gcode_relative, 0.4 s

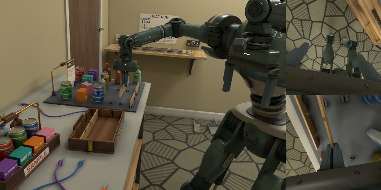R 319 -542 904, 0 0 -100, 80 -60 0, 3. L 321 145 1092, 0 0 -100, 0 -100 0, 110. Base. Camera 867 539 1304, -49 -80 -35, -86 50 6

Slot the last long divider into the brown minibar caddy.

T1 G91 G1 X56.1 Y74.9 Z14.0 A0.1 B-0.3 C0.7 S0.2
